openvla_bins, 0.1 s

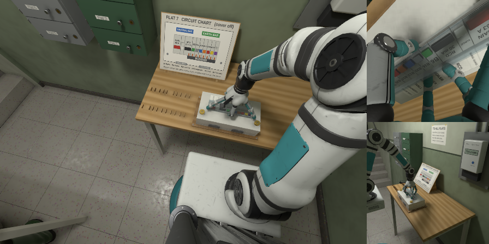R 238 -72 781, 0 44 90, 24 -87 43, 54, tips 0 -36 146, 110 -36 130, 19 28 146, -20 28 147, -112 -36 129. Base. Camera 760, 0 -44 -90

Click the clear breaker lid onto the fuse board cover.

128 128 128 128 128 128 136 128 123 127 128 128 128 128 128 128 128 128 128 128 128 128 128 128 128
